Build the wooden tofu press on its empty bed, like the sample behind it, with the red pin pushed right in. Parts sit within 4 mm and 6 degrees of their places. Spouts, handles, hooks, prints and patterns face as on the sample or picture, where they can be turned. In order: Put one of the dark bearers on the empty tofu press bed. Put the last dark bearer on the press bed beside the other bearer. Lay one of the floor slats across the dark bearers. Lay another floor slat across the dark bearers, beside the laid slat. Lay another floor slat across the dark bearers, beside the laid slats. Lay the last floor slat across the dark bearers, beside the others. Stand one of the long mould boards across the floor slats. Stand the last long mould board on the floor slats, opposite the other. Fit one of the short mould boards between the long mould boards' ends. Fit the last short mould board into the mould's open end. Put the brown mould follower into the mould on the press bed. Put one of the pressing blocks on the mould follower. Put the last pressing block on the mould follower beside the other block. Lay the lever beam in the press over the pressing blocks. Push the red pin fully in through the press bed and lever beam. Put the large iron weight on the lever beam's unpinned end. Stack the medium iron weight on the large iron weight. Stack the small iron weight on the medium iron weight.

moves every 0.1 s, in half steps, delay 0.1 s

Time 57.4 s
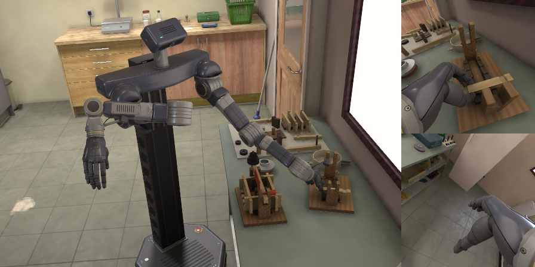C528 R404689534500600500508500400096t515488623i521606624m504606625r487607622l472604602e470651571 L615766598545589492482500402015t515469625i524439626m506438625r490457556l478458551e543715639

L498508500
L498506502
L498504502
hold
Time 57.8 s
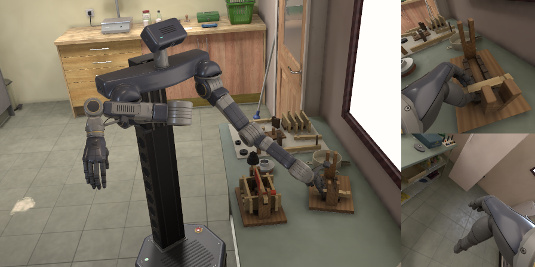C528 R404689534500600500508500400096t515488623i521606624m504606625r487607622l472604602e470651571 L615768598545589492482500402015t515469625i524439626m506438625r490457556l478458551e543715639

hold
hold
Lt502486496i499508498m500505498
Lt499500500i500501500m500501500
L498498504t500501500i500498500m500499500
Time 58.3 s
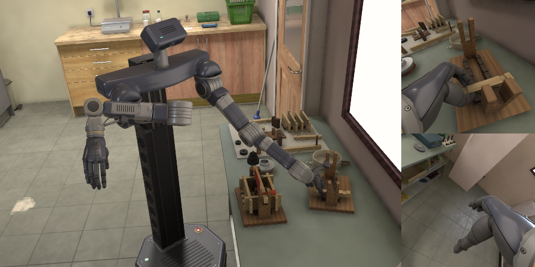C528 R404689534500600500508500400096t515488623i521606624m504606625r487607622l472604602e470651571 L615768598545589492482500402016t515469625i524439626m506438625r490457556l478458551e543715639

Lt500503500i500497500m500497500
Lt500503500i500496500m500496500
Lt500504500i500494500m500494500r500501502l500501501
Lt500504499i499496499m500496500r501504504l501502505
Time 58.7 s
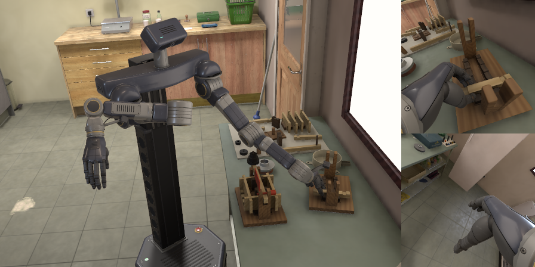C528 R404689534500600500508500400096t515488623i521606624m504606625r487607622l472604602e470651571 L615768598545589492482500402022t515472625i524436626m506435625r490457556l478458551e543715639

Lm500499500r500501505l500502503
Lt500500499r500501503l501502505
Lt500499500r500499504l500500503
hold
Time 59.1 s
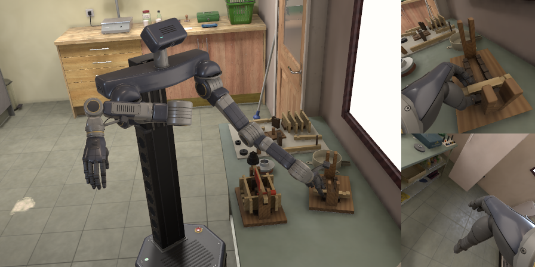C528 R404689534500600500508500400096t515488623i521606624m504606625r487607622l472604602e470651571 L615768598545589492482500402029t515476624i524432625m506432625r490459560l478460555e543715639

L500498504r500499503l500500502
Lr500500502
hold
L498492502r500501501l501500501
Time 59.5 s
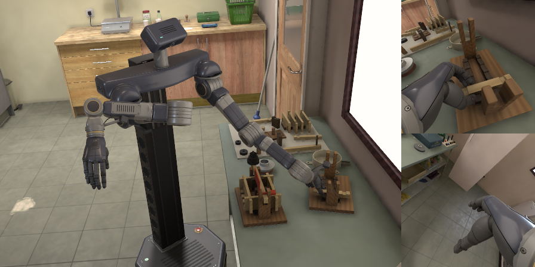C528 R404689534500600500508500400096t515488623i521606624m504606625r487607622l472604602e470651571 L615768599545589492482500402028t515475624i524432625m506432625r490458564l478460558e543715639

L498484502r500501501
L505468509502500500500
L520450520r500501501
L536434529506502501500r500500501
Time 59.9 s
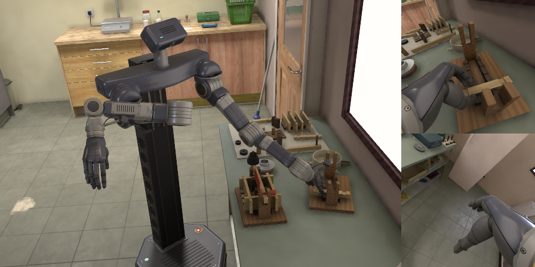C528 R404689534500600500508500400096t515488623i521606624m504606625r487607622l472604602e470651571 L615765599545589492482501402028t515475624i524432625m506432625r490460565l479460559e543715640

L549426538510504503500
L556424543512504503500
L558426545514502503500
L556426545512502503500e540450506
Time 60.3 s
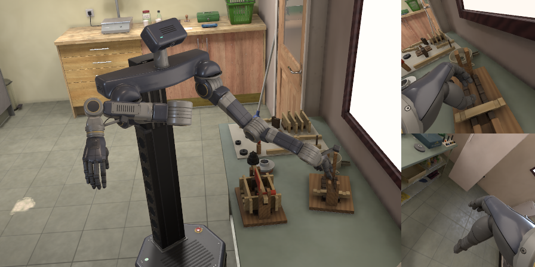C528 R404689534500600500508500400096t515488623i521606624m504606625r487607622l472604602e470651571 L626749607544590497480507402028t515475624i524432625m506432625r490460566l479460559e550710643

L556426547512502503500
L555430553512502503500
L555432557510502503500
L550440565510500505500
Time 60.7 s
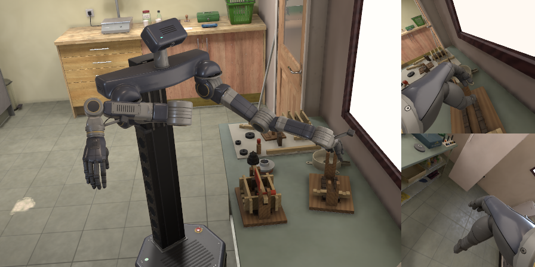C528 R404689534500600500508500400096t515488623i521606624m504606625r487607622l472604602e470651571 L639733617541591505478515404028t515475624i524432625m506432625r490460566l479460559e558700644

L543448576510500505500
L532462587508500505500
L522476596506498505500
L511492601506498505500
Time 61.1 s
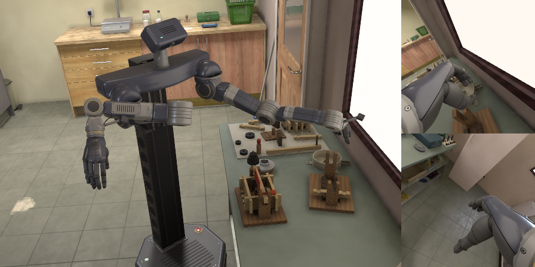C528 R404689534500600500508500400096t515488623i521606624m504606625r487607622l472604602e470651571 L650722634537592511477521405028t515475624i524432625m506432625r490460566l479460559e563694651

L499506600503498506500
L489518599503498506500
L483528597501496506500
L478534594501494508500e486540563
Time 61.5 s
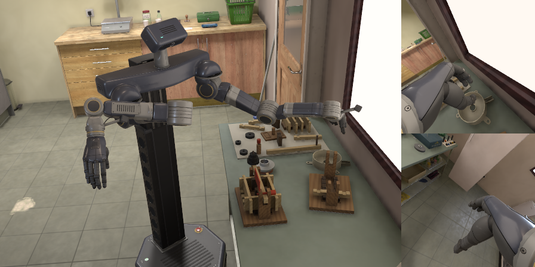C528 R404689534500600500508500400096t515488623i521606624m504606625r487607622l472604602e470651571 L651723656533593515477523405028t515475624i524432625m506432625r490460566l479460559e565702666

L476534594499494508500e485536561
L476536594497494508500e479534556
L476536594497494508500
L476534594497494510500
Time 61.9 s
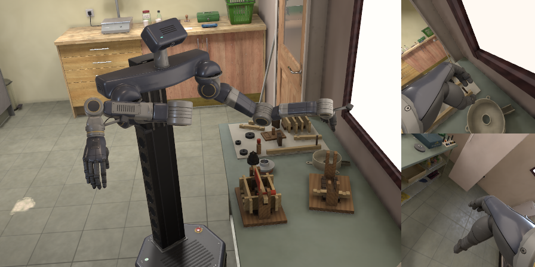C528 R404689534500600500508500400096t515488623i521606624m504606625r487607622l472604602e470651571 L646732677526595515480521404028t515475624i524432625m506432625r490460566l479460559e561711680

L476534594495494510500
L476534594493492509500
L474534594493492509500
L474534594493492511500
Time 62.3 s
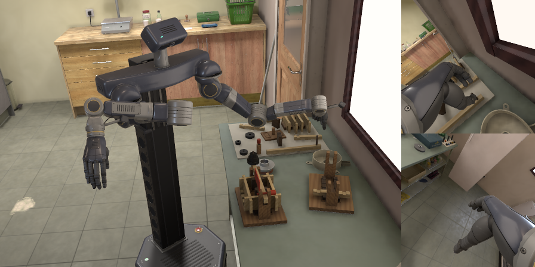C528 R404689534500600500508500400096t515488623i521606624m504606625r487607622l472604602e471651571 L641740698518598512483515403028t515475624i524432625m506432625r490460566l479460559e556717690

L474534594491492511500
L474536592491492511500e488500539
L474540592491490511500
L477548578491492511500
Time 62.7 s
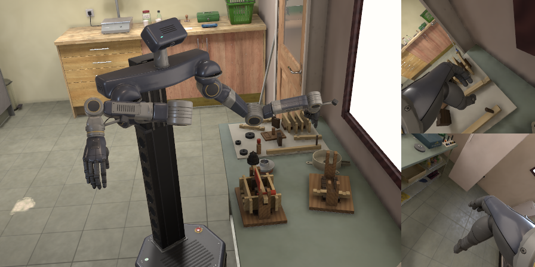C528 R404689534500600500508500400096t515488623i521606624m504606625r487607622l472604602e471651571 L636749719509599507488508401028t515475624i524432625m506432625r490460566l479460559e552719698

L483564555491494511500
L489568531493494507500
L495560512
L498540500
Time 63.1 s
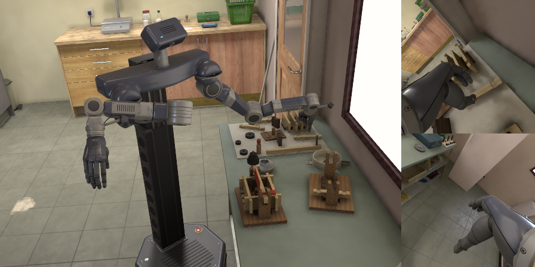C528 R404689534500600500508500400096t515488623i521606624m504606625r487607622l472604602e471651571 L632762732500600500494500400028t515475624i524432625m506432625r490460566l479460559e551718702

hold
L498500500
hold
hold
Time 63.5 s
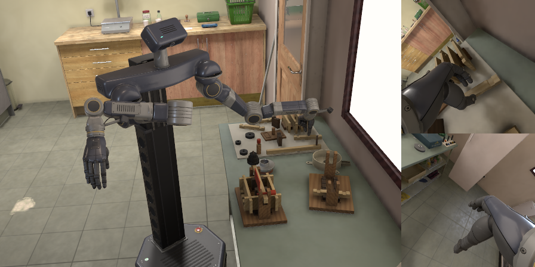C528 R404689534500600500508500400096t515488623i521606624m504606625r487607622l472604602e471651571 L632768732500600500494500400028t515475624i524432625m506432625r490460566l479460559e551719701

hold
hold
L496496498
hold
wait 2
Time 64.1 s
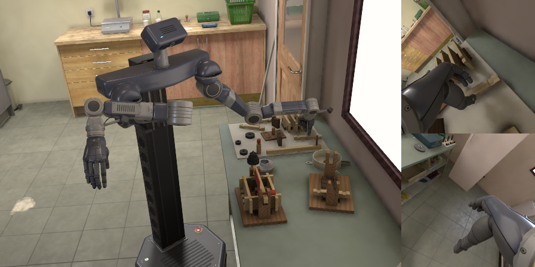C528 R404689534500600500508500400096t515488623i521606624m504606625r487607622l472604602e471651571 L632767732500600500494500400028t515475624i524432625m506432625r490460566l479460559e551719701

L498508502t500503500i500497500m501497500
L498516502500500502500
L496520500t500502500i500498500
L498520500m500499500
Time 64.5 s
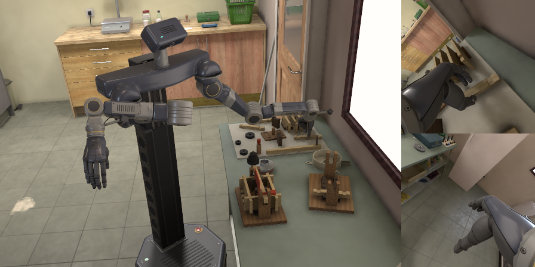C528 R404689534500600500508500400096t515488623i521606624m504606625r487607622l472604602e471651571 L632770732499600500494500400032t515477624i524429625m507430625r490460566l479460559e551718700

L498516500
L498512500
hold
hold
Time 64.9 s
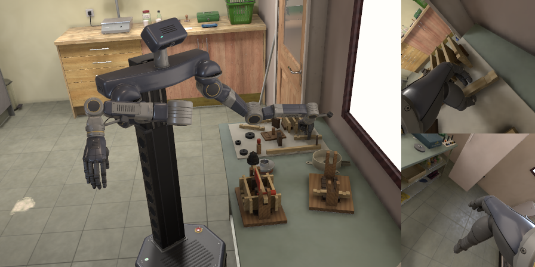C528 R404689534500600500508500400096t515488623i521606624m504606625r487607622l472604602e471651571 L632774732499600500494500400033t515477624i524429625m506429625r490460566l479460559e552718700

hold
L496498502t500495500i500505500m500505500
hold
Li500505500m500505500
L498498500t500496500i500505500m500505500
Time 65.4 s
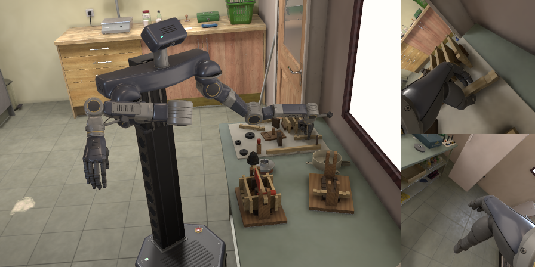C528 R404689534500600500508500400096t515488623i521606624m504606625r487607622l472604602e471651571 L632774732499600500494500400026t515474624i524433625m506433625r490460566l479460559e552719700

Li500505500m500505500
Lt500497500i500505500m500505500
Lt500501500i500501500m500501500
Lt501492498i499503499m500503498r500500499
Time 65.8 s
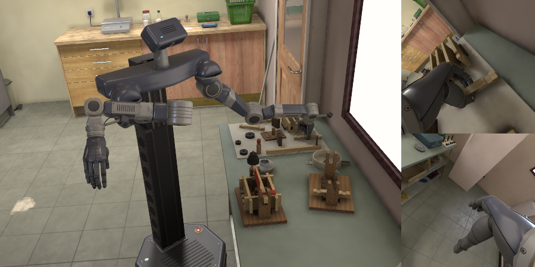C528 R404689534500600500508500400096t515488623i521606624m504606625r487607622l472604602e471651571 L632774732499600500494500400019t515471624i524438626m507438626r490460566l479460559e552719700

Lt502483495i499506498m499506497r500500497l500500497
Lt502478493i499509497m499509496
L498492500r500500497
L498484500i498511496m500510496r500500497l501499498
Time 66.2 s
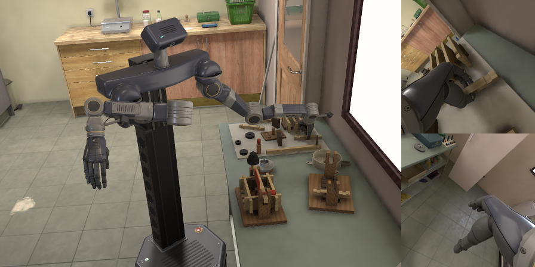C528 R404689534500600500508500400096t515488623i521606624m504606625r487607622l472604602e471651571 L632774732499600500494500400016t515469624i524438625m506438625r490460564l479460557e552719700

L496468502l501499498
L496452502r500500497l501499498
L498458500t502480493i499510497r500500497l500500498
L498478500
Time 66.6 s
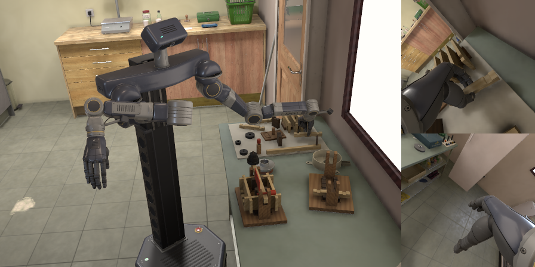C528 R404689534500600500508500400096t515488623i521606624m504606625r487607622l472604602e471651571 L632768732500600500494500400016t515469624i523439625m507439625r490460561l479459555e551719701

Lr500499497l500500498
hold
hold
L497474484500504496500r499499499l500499499
